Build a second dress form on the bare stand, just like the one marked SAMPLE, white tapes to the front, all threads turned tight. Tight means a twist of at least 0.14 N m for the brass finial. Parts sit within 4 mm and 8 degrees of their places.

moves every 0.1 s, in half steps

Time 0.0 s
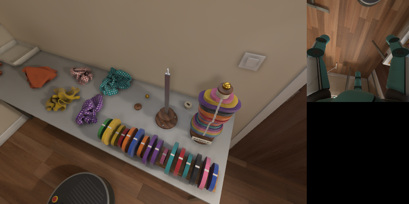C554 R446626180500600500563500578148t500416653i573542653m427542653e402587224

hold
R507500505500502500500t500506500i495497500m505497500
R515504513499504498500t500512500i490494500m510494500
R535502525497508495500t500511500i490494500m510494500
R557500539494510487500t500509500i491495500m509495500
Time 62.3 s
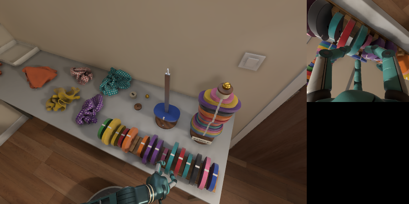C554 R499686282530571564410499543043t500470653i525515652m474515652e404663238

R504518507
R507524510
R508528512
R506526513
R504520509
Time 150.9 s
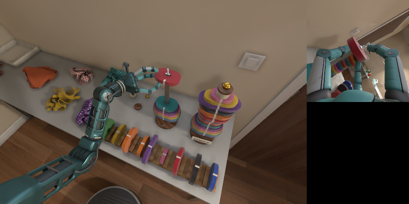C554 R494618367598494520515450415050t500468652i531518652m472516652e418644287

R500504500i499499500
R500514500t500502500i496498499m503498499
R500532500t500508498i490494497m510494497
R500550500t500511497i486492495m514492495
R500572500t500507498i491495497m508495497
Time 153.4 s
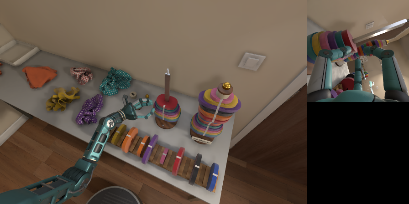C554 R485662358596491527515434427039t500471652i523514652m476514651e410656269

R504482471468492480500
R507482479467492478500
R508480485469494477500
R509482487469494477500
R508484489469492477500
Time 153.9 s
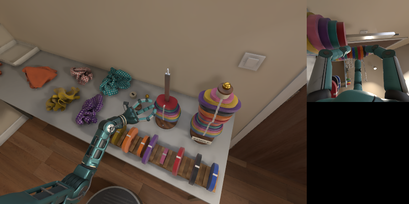C554 R486657354591483537505414450043t500470652i526515652m475515652e409658263

R507486488469492477500
R505486488469492477500
R504488489467492478500
R504490489468492480500
R504494489468492480500
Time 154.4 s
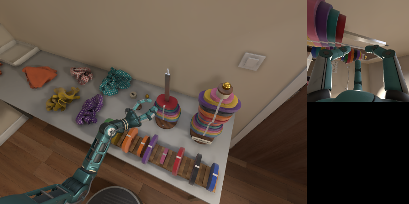C554 R487654351584479550490403476043t500470652i526515652m475515652e409659260

R502496490466490481500
R499498489467490483500
R499500489467490483500
R499502489467488483500
R496504488466488485500
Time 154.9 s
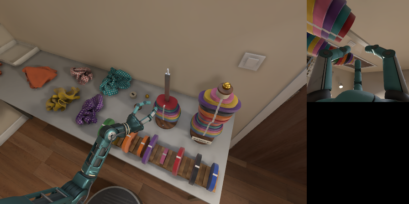C554 R487654349575483564476403503043t500470652i526515652m475515652e409660256

R496506487466488485500
R496508487466488485500
R496510487466488485500
R493512486465486488500
R494516483465486488500
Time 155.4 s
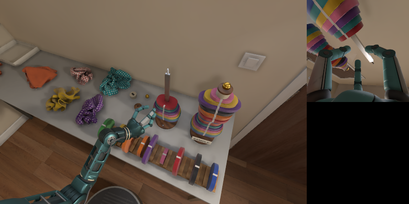C554 R485657346566497575463412529043t500470652i526515652m475515652e408661253

R493516481465486488500
R490516480465486488500
R489516478466484490500
R489518477467484492500
R488520475467484492500
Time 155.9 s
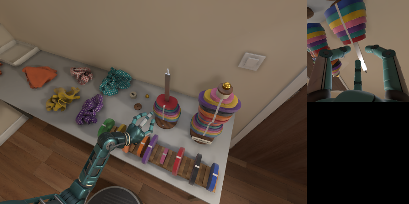C554 R482662340555515582450427547043t500470652i526515652m475515652e407662250

R488522475465484493500
R487522473465482493500
R485522469465482493500
R484522468465482493500
R483522466466482494500
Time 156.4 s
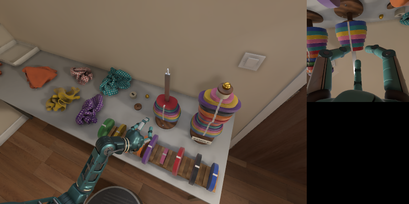C554 R478669333544538582438448558043t500470652i526515652m475515652e406662247

R482522464467480496500
R480520463467480496500
R481520461467478496500
R480520459467478496500
R479520457467478496500
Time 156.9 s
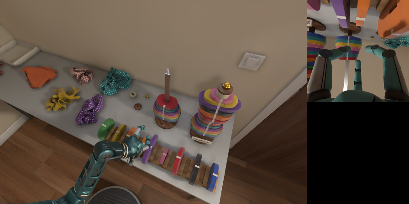C554 R473675322531560574425467557043t500470652i526515652m475515652e404662244

R478520455468478498500
R478520455468478498500
R479522457468480498500
R478528460467480496500
R479534466468482494500
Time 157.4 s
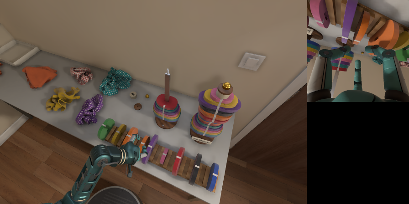C554 R467681311520578559414485549043t500470652i526515652m475515652e402663241

R480540474469484491500
R482540482473488491500
R488532488480492492500
R494522492487494495500
R498510496
